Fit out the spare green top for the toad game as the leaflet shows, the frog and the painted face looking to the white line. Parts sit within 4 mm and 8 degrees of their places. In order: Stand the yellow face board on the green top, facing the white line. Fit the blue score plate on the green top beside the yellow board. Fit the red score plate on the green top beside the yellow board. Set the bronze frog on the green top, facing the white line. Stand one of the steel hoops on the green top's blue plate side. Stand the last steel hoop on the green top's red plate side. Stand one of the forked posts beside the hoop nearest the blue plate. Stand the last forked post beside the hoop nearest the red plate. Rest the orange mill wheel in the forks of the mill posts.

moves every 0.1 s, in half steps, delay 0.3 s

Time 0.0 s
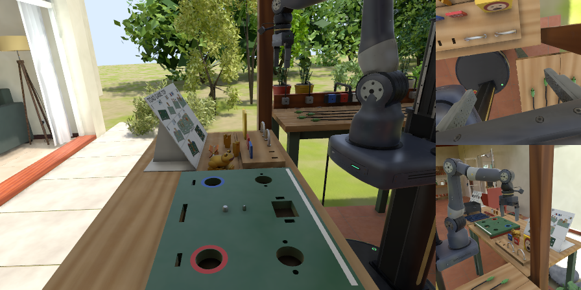C519 R566515535500600501485499599110e613441467

hold
B505503500
B516510500
B528517500
B535521500
B533520500
B523514500
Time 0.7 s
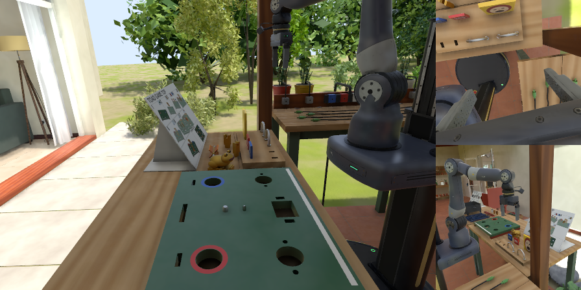C519 R561515531500600500485500599110e607441462

hold
hold
R501502505500506500500 B500500500
R493508500500512500492
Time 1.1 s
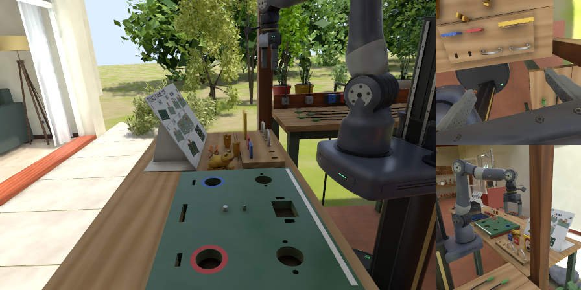C519 R550515522500600501485499599110e598441454

R486514501500520500500
R485518505500528500485
R484520507500534500500
R483520506500538500494
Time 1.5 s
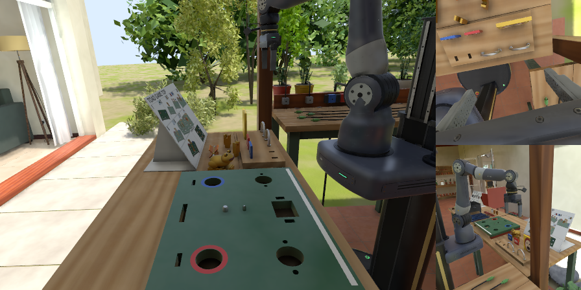C519 R550517523500600501494499600102e597441455

R482522508500538500500
R482522508502538501494
R483522506502538501500
R483522506500538500493
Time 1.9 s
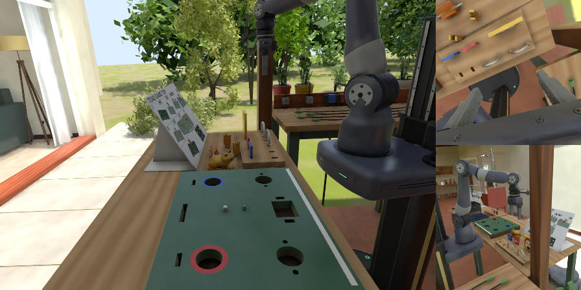C519 R546522525500600500521500598089e594442459

R483522506500536500500
R483522506500536500494
R483522506501538503500
R482522508501538503493
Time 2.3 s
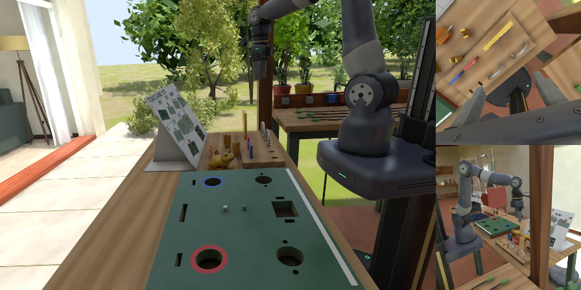C519 R542527526500600501548499588076e591444462

R483522506500538500500
R483522506500538500494
R483522506500536500500
R483520506500536500493
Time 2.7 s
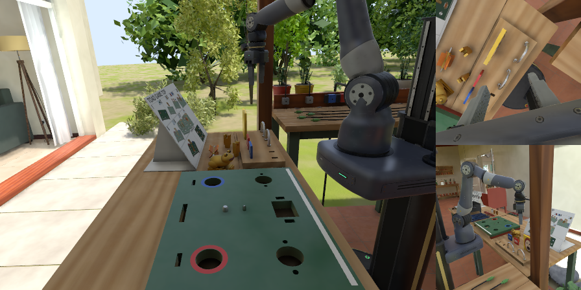C519 R538532528500600501571500570063e588446465

R483522506500538500500
R483522506500538500494
R483524506500538500500
R483522506502536501493
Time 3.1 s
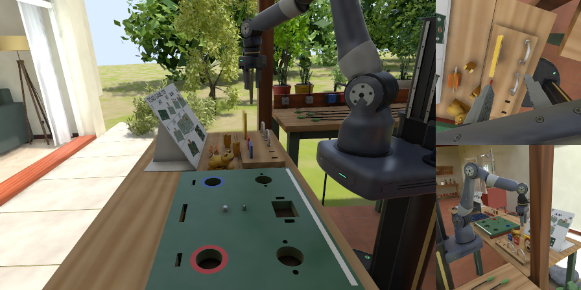C519 R534537530500600501588500547050e584448469

R483526506502536501500
R483532506500536500496
R485542505500532500500
R488546505502528501500
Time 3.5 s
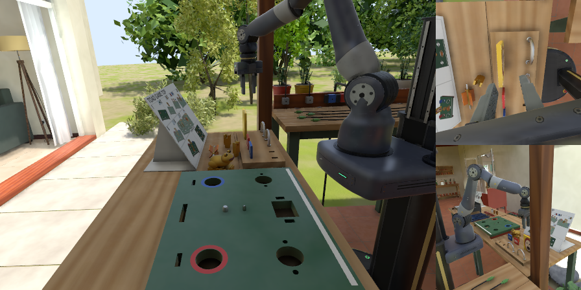C519 R530542531500600501598500520036e580450472

R494544503500516500500
R497534501499506502500
R500520500
hold
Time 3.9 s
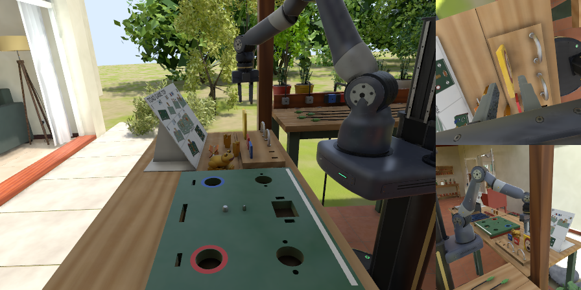C519 R527552532500600501600500501032e576454476

hold
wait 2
R501498498
hold
R501498498
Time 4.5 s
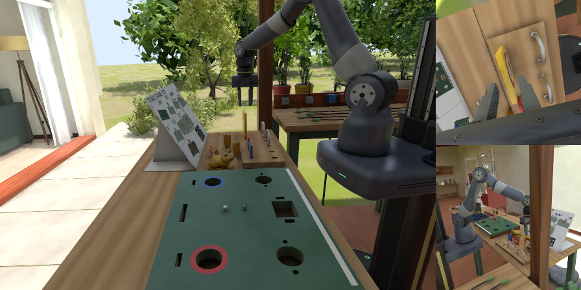C519 R527554532500600501600500500032e575454477

R501498498
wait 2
R499508497
R499522495501500498493
R497542494
R498556496500500500494
R499550497
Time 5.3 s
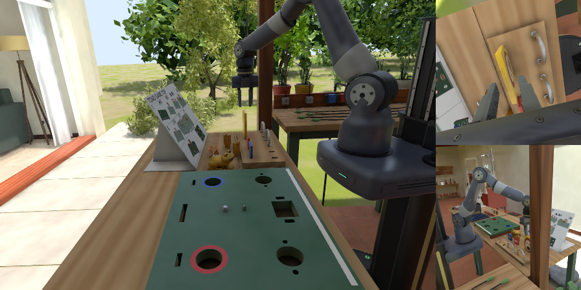C519 R527556532500600501600500500028e575455477

R501538498
R501522498
R501510498
R501502498
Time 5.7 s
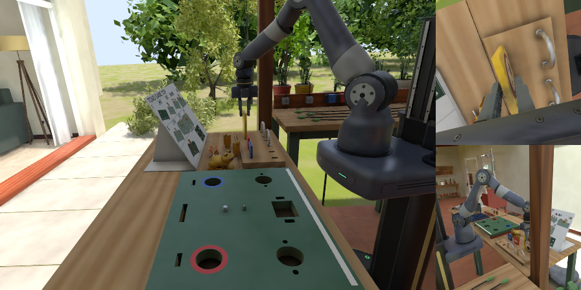C519 R526567531500600501600500500022e571458481

hold
R500500500500500500478
hold
hold
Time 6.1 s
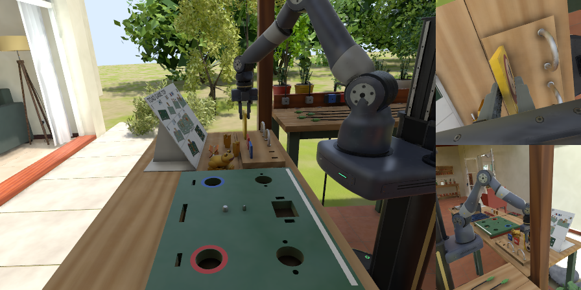C519 R526569531500600501600500500022e571459481

hold
hold
hold
R501496498
